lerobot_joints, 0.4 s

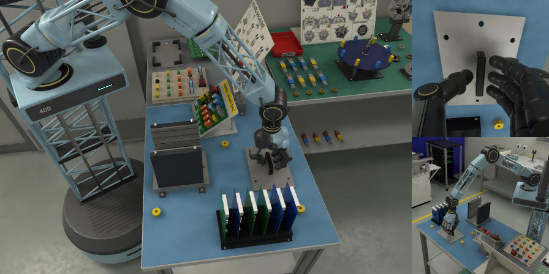R joints -40 57 6 85 -6 34 -14, 618 550 46, 3 7 -100, 47 88 8, 25, tips 0 -25 176, 30 23 178, 0 23 178, -30 23 178. Torso joints 630. Base. Camera 1076 29 928, -58 33 -75, 53 85 -4
{"j1.pos": -40.0, "j2.pos": 57.1, "j3.pos": 6.1, "j4.pos": 84.7, "j5.pos": -6.0, "j6.pos": 34.1, "j7.pos": -14.0, "grip.pos": 16, "thumb_x.pos": 0.0, "thumb_y.pos": -24.8, "thumb_z.pos": 176.0, "index_x.pos": 30.3, "index_y.pos": 23.0, "index_z.pos": 178.3, "middle_x.pos": 0.0, "middle_y.pos": 23.3, "middle_z.pos": 177.9, "ring_x.pos": -30.3, "ring_y.pos": 23.1, "ring_z.pos": 177.7, "t1.pos": 629.6, "forward.pos": 0.0, "left.pos": 0.0, "turn_left.pos": 0.0}

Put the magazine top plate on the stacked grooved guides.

{"j1.pos": -40.0, "j2.pos": 57.1, "j3.pos": 6.1, "j4.pos": 84.7, "j5.pos": -6.0, "j6.pos": 34.1, "j7.pos": -14.0, "grip.pos": 6, "thumb_x.pos": 0.0, "thumb_y.pos": -16.5, "thumb_z.pos": 175.9, "index_x.pos": 30.3, "index_y.pos": 13.0, "index_z.pos": 178.3, "middle_x.pos": 0.0, "middle_y.pos": 14.7, "middle_z.pos": 178.0, "ring_x.pos": -30.3, "ring_y.pos": 16.3, "ring_z.pos": 177.8, "t1.pos": 629.7, "forward.pos": 0.1, "left.pos": 0.0, "turn_left.pos": 0.0}
